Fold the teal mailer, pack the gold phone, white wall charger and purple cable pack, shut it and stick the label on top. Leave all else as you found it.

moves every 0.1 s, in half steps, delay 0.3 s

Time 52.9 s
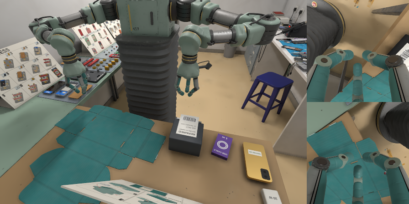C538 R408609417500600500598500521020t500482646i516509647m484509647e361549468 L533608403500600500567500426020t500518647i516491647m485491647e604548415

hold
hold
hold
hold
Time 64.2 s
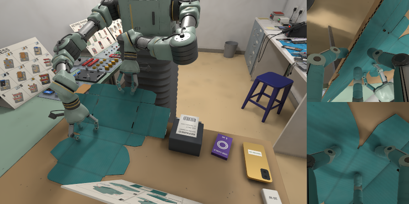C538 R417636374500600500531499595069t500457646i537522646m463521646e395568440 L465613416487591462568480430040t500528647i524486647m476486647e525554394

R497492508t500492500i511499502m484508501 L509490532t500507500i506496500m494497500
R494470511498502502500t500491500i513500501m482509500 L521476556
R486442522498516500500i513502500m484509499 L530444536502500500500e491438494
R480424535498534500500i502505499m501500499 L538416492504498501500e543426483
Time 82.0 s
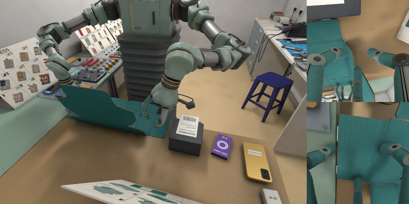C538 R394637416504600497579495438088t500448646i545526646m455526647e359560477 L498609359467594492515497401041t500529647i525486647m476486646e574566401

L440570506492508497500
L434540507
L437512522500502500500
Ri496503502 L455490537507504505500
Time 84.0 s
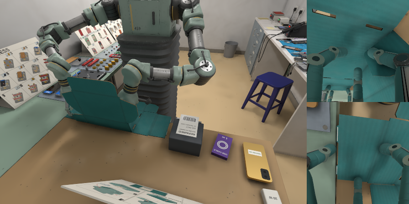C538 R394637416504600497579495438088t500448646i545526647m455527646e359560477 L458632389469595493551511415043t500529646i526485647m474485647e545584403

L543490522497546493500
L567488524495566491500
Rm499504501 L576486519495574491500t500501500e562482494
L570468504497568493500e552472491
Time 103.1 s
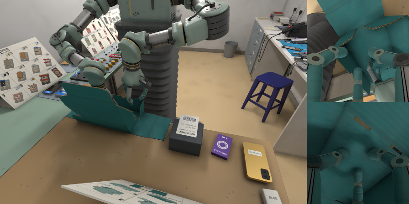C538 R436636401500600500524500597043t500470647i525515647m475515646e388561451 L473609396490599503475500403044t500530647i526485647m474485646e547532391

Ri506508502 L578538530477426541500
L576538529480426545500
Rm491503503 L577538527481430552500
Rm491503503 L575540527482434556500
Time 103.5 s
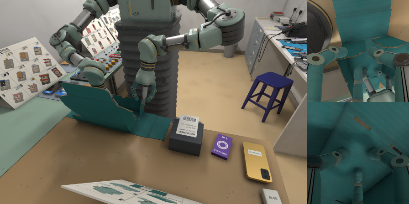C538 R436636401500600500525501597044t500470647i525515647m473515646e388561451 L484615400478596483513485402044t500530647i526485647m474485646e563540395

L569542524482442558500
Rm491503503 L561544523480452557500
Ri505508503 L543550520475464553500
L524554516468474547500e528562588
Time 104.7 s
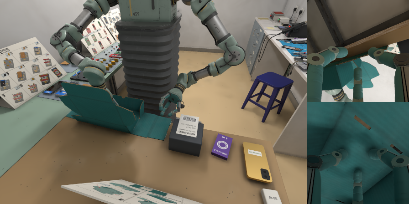C538 R436636401500600500524500597044t500470647i526515647m473515647e388561451 L508642408446528421584509447044t500530647i526485647m474485646e594584443

L501468472456522434500e499470455
L509462485443528415500e504464454
L506462487440530411500e499464455
Ri504507502 L502468488440530411500e495468459
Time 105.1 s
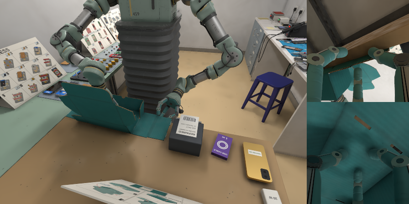C538 R436636401500600500524500597044t500470647i526515647m474515647e388561451 L505641399446526420583499444044t500530647i526485647m474485646e591583439

L495470491438530410500e489472460
L491472492438530410500e484476461
L487472494440530411500m503500500e480478460
L482472497440530411500e475478457
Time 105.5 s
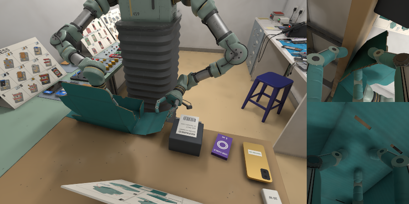C538 R436636401500600500524500597044t500470647i526515647m474515647e388561451 L506635396446527420552436443045t500529646i526485647m473485647e592576431

L480474499440530411500m505500499e471480458
Rm492504502 L482478501445528418500t500501500m506500499e470482462
Ri503507502 L483482503453522429500m507499499e471486469
L489488504469514456500m509498499
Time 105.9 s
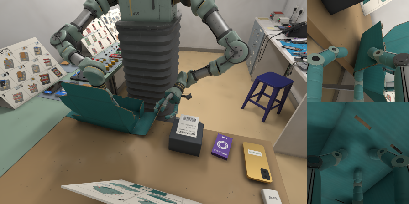C538 R436636401500600500525500597044t500470647i526515647m474515647e388561451 L504630395446526420494404472046t500529646i526485647m470485647e588572423

L496494501485506479500t500503501m510498498
Lm511498498
Ri504506502 Lm512498498
Lt500503501m513498497
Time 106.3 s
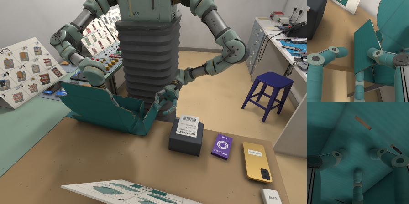C538 R436636401500600500525500597044t500470647i526515647m473515647e388561451 L501627395446527420450414505046t500528646i526485647m469486648e583569418

Rm494504502 L506502501508496514500t500513501i507496500m506493498
L510510502522488536500t500524500i515491500m497487498
R502516511500500500500 L516518501541480560500t500529499i516491500m492484498
L520522503552474576500t500524498m490486498e527516533
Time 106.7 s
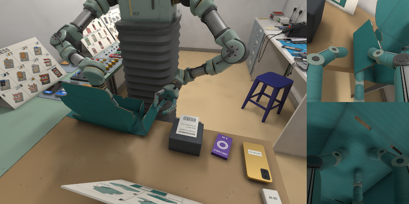C538 R436636401500600500525500597044t500470647i526516647m473515647e388561451 L501627395446527420448415507046t500529646i526485647m469487647e583569417

L521522508557472585500t500509499m490494500e528516535
Ri504505502 L522524514558472587500t500495501m494502501e526520539
Rm494504503 L525524531557472585500t500490501i501499500m497505501e528522547
L528522551554474578500t500492501
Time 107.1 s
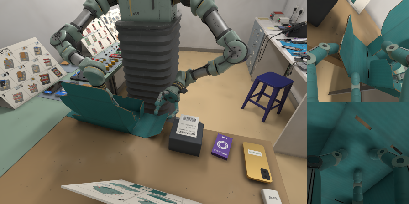C538 R436636401500600499524501597045t500470647i526516647m473515646e388561451 L503629395446527420480404482086t500558646i541476647m463472646e587571422

L523508546559478573500t500496500
L513486516569486571500
L505466483576492568500e546436479
L499460467575496559500e542424469
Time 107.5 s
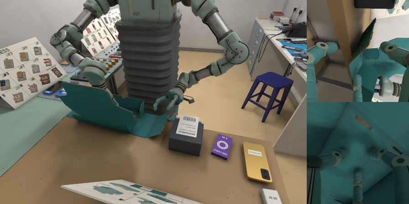C538 R436636401500600500524500597044t500470647i526515646m474515647e388561451 L508634400446527420537422449085t500552647i543475647m457474646e593576431

Rm494505502 L497468471558498540500
Ri503505502 L496480485531500519500
Rm494505502
Ri502505502
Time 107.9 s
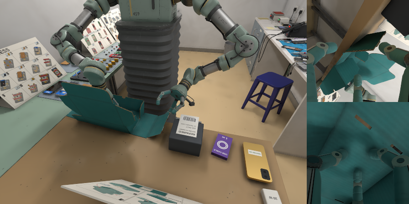C538 R436636401500600499524500597044t500470647i527515646m474514647e388562451 L510631400438537431565476428084t500550646i543475647m457475646e601567431

hold
hold
Ri502505502
Rm494506503 L498498500
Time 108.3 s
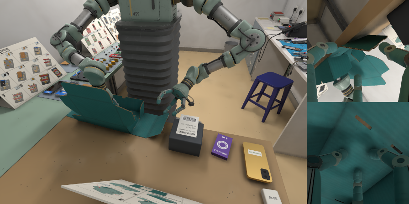C538 R436636401500600500524501597044t500470647i527515646m474515646e388562451 L509629398434540436567492426084t500550646i543475647m457475646e603562429

L496498499
hold
Ri502504502
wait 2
L492506485t500495500i496502500m504503500
Ri501504502 L485512467500502500500
L479508454t500495500i496503500m504503500
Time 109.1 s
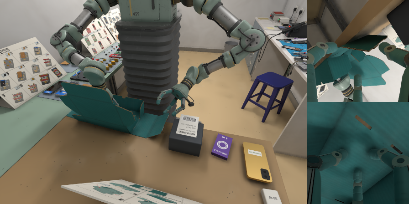C538 R436636401500600499524500597044t500470647i527515647m474515647e388562451 L509629398434540436567492426084t500550646i543475647m457475646e603562429

L477496456t500496500i495503500m505503500
L479466468505498505500t500487498i484509497m516509497
L480440486510494510500t500496499i494503499m506503499e503472482
L474424500517492509500t500503500i503498500m497498500e502464476
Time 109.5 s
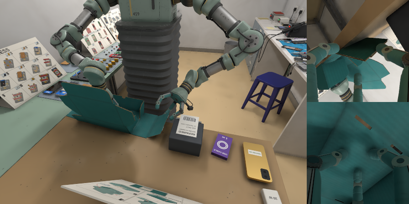C538 R436636401500600500524500597044t500470647i526515647m474515647e388562451 L507630392434540437566492425075t500545647i539477647m461478647e601563427

R500516510i501503502 L462422508520492503500i508495501e490464466
Rm495506502 L448432509524492492500t500504501i506495501m494497501e466466448
L439442514527490482500e441468431
Rm495507502 L431458515535492473500i501495500e412454410
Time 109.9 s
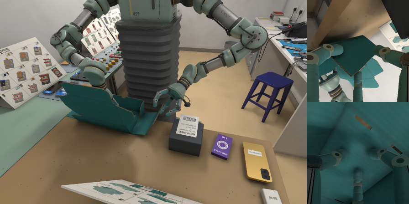C538 R436636401500600500524501597044t500470647i526515647m474515647e388561451 L502620389434542437569501428065t500541646i536481646m466481646e600559424

L427472512543494471500e393438403
L428482508550498468500i500495500e384422407
L430486506554498467500e382414419
L444488507556496469500i500497500e391406435
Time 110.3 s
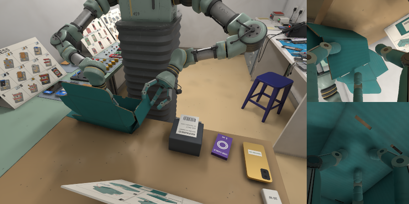C538 R436636401500600500524500597044t500470647i526515647m474515647e388561451 L491611391444561444574506433072t500544647i539479647m462479646e591552412

L462494506558490469500e407412452
L486506508558484471500i500498500e426430469
Ri501502501 L504516511560480472500
Rm496506502 L517518529550488480500e469468491
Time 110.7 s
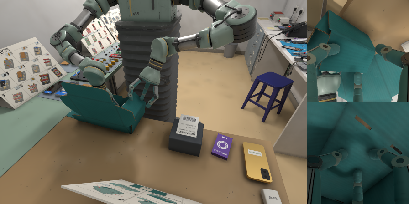C538 R436636401500600500525500597045t500470647i526516647m473515647e388561451 L480609392460586469577514438072t500544647i538477646m462479646e570537396

L525512553534502494500i501499501e502490500
L526512561514516515500i501500501e549518512
L520516550500524535500i500502500m501499500
Ri501501502 L509520530489526551500m501498500
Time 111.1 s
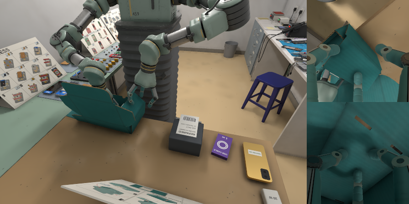C538 R436636401500600500525500597045t500470647i526516647m473515647e388561451 L482612397476597499585521451072t500544647i538476646m462479646e559526392

L500520512482526558500
L495522503478528559500i499501500
L492522499475528561500
Rm496507502 L491520494476526555500
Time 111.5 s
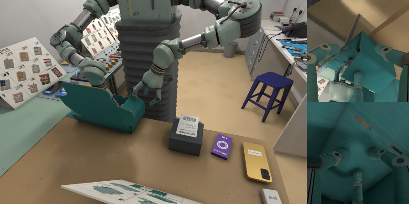C538 R436636401500600499525500597044t500470647i526515646m473515647e388562451 L484615405454589503569538439072t500544647i538477647m462479646e573533396

L490518490478524547500m500499501
Rm497507502 L487512482484516532500
L488504478
L489498482497502504500
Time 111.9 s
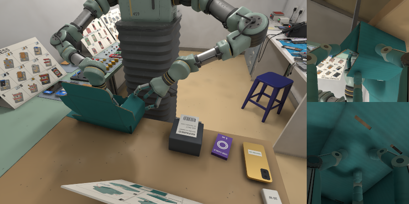C538 R436636401500600500525500597044t500470647i526515647m474515647e388562451 L482619404425566503540549422072t500544647i538478647m462478646e587545406

hold
Li500501500m501501500
hold
hold
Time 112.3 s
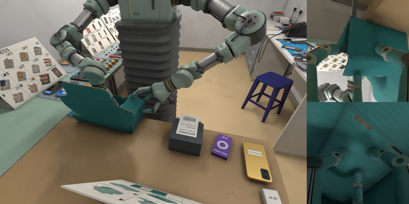C538 R436636401500600500525500597044t500470647i526515647m474515647e388561451 L480620400419558504530548418072t500544647i538477647m462477647e584542403

R501480508t500495500i505504501m492510502 Lm500502499
R500444510500502498500t500487500i514509501m483515501
R495404505498508498500t500480500i521513499m477515499 Li499501500
R486388508497516491500t500476500i522512499m480508498 Lm501501500
R466406519495536479500i514507499m489502499 Lm501501500
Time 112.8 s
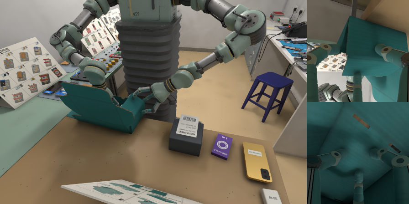C538 R437635402500600500525500597053t500467647i529517648m469521648e388561451 L480620400419558504531548418072t500544647i538478647m462478647e583542403

R442436531494558464500
R427462536496574455500
R421472535500576449500
R424480530507574446500 Lm502500500
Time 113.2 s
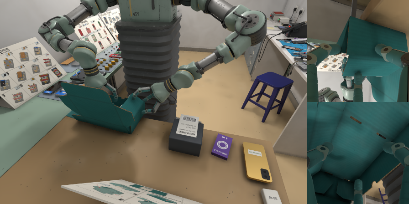C538 R433616404508600497540499592102t500442647i551530647m448531647e379551452 L480620400419558504530548418072t500544647i538478647m462479646e584542403

R425484522513570445500
R429492510522568443500
R429496500528564442500
R431502488534558441500
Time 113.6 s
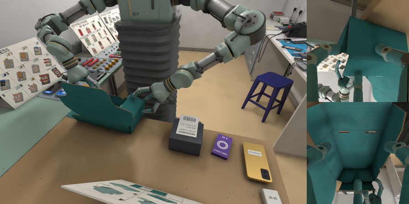C538 R419611410537592487576478561104t500440647i552530647m448530647e362550475 L480620400419558504531548418071t500544647i538478647m462479646e584542403

R432506480539554440500
R437510475543552438500 Li500500499
R440510474545548441500e535544461
R444508474542542446500e544550447 Lm502500501
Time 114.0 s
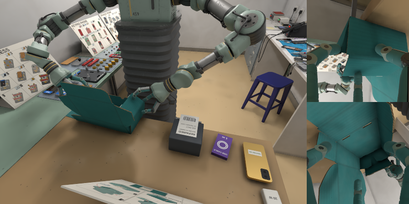C538 R406611409563575483577440519104t500440647i552530647m448530647e358551487 L480620400419558504531548418071t500544647i538478647m462479646e583542403

R457510478538534454500e553550440
R491514482525520470500e549542451 Li500500501
R527518486e538538470
R549522484500502498500e533540485
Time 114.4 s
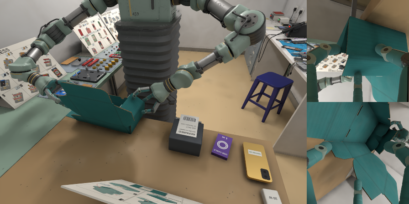C538 R395612403582553479548415478104t500440647i552530647m448530647e363558482 L480620400419558504531548418072t500544647i538478646m462478647e583542403

R558524483e537542488 Lm501500499
R562526482498500502500
R560528482498500502500
R545530487496500501500
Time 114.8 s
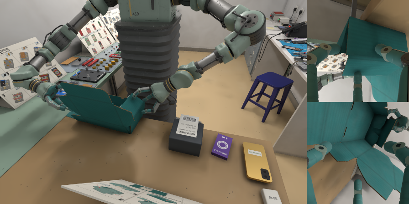C538 R399616400586546478538413469104t500440647i552530647m448530647e370566477 L480620400419558504531548418072t500544647i538478647m463478647e584542403

R529528495493500503500
R515522505487500506500
R510512514476500510500
R507506521465500512500 Lm501501500
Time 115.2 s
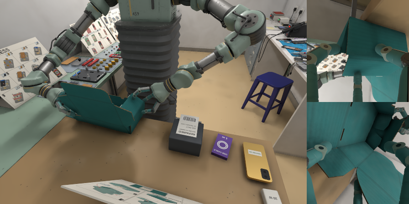C538 R409622396586546477539413471104t500440647i552530647m448530647e376572475 L480620400419558504531548418072t500544647i538478647m463478646e583542403

R508502526461500516500t500497500
R508500524461500514500
R507500521465500512500t500494500
R504500513479500507500
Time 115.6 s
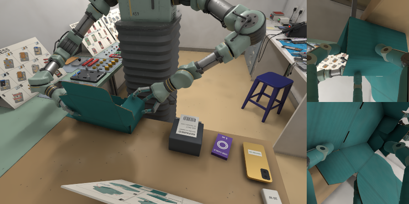C538 R411625398583547469545412485102t500444647i552530647m447530647e376576481 L480620400419558504531548418072t500544647i538478647m463478646e583542403

Rt500493499m501500499
R500500502498500502500t500493499
Rt500492499
R499500504
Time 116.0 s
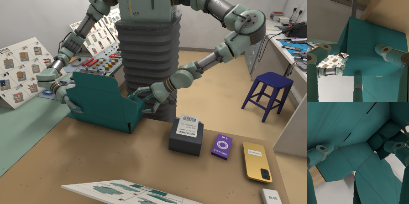C538 R412625401579546460551414502102t500443647i552530647m447530647e375580492 L480620400419558504531548418072t500544647i538478647m463478646e583542403

Rt500492499m501501500 Lm500501500
Rt500491500
R499502504498500500500 L497498504499500492500t500499500i498501499m501501500
R501502506493500503500 L493500505499498480500t500491498i488507497m511507498
R503504509491500503500t500490499 L487498504497498467500t500479495i475515492m525515492
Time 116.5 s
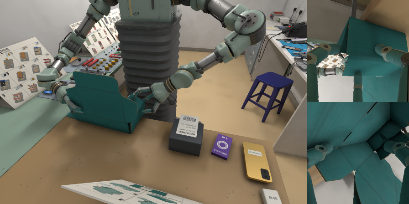C538 R412625401579546460551414502102t500442646i552530647m448530646e375580492 L480620400419558504531548418072t500544647i538478647m463478646e583542403

R501502506m501500501 L483498503497498459500t500471490i464521483m536521483
Rt500490499 L482500501498500455500t500505502i506497502m494496502
Rt500490499 L480506501502502452500t500518506i519488507m480488508
L479514503501502456500t500521506i523486508m471482510
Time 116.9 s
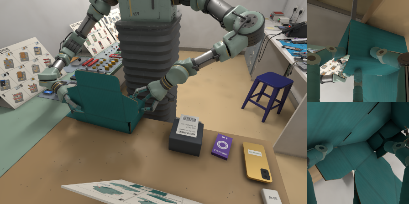C538 R412625401578545458552415506103t500442647i552530647m448530646e375581494 L479620401428569503538542418038t500529643i523487643m477488643e582543403

L484520501500498465500t500506501i509495502m480488504
L491518503498498477500i501500499m488493501
Rm501500500 Lt500497499i498501499
Rt500490499 Lm500501500
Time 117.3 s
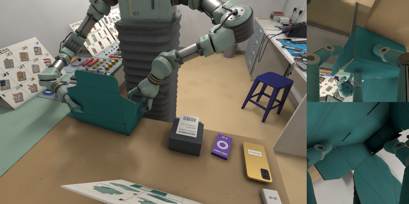C538 R412625401578545457552415506103t500441647i552530647m448530647e375581494 L476622401451587503548530417067t500541647i535479647m463479647e568537396

Lt500499500m503502500
Rt500490499 Lm506504500
Lm508505499
Lm510506499
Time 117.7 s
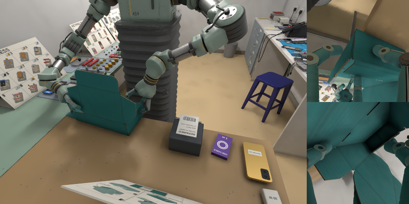C538 R412624401578545457552415506103t500440647i552530647m448530647e375581494 L476624401457590502550526418071t500539646i534480646m455474648e562536394

Lm510506499
Lt500494499i493504499m507504499
Rt500489499
Li494504499
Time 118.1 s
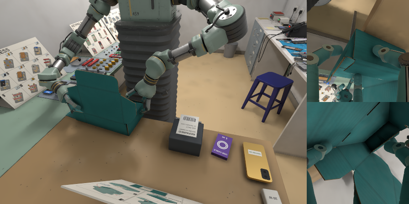C538 R412624401578545457552415506103t500441647i552530647m448530647e375581494 L475624401457590502550526418067t500539647i534480646m460477647e562536394

Lt500493499i494504499m506504499
Lt500493499
Lt500493499i495503499m506504499
Rm500500499 Lt500494499m506504499
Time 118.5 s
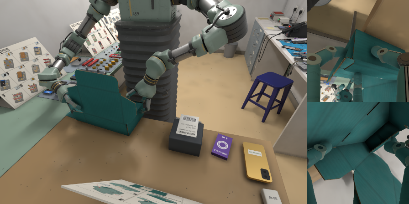C538 R412624401578545457552415506104t500440647i552530647m448530647e375581494 L476624401457590502550526418059t500536646i529483646m463478647e562536394

Lt500495499i498501499m504503499
Lt500497500i500501500m502502500
Lm501502500
Lt500498499i501500500m500501500
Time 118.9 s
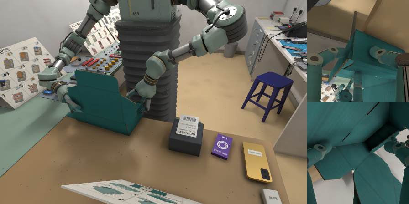C538 R412624401578545457552415506104t500440647i552530647m448530646e375581495 L476624401457590502551526418053t500533646i526484646m466480646e562536394

Rm500500501 Lt500498499m499501500
Li501499500
Lt500499500i501500500m499500500
Rt500489498
L499502504499498496500t500497500i499501500m502501500
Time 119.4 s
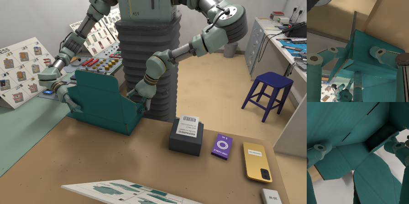C538 R412624401578545457552415506104t500440647i552530647m448530646e375581494 L476624401457590502551526418054t500533646i527484646m465480646e562536394

L499510504490490486500t500493498i494503498m506504499
L499518506484484477500
L499518504488482474500t500494499i495503499m507505499
Rt500490499 L500514500496484473500
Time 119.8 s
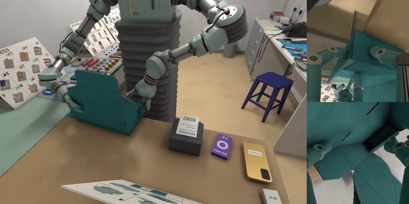C538 R412624401578545457552415506104t500440646i552530647m448530647e375581494 L476624401457590501551525418055t500533647i528484646m464479646e561536394

L502512498506484475500m506503499
L504510499512484476500i498502500
L506508501514484480500t500496499i496504499m506504499
L508506503511488486500t500496499i496503499m504503499
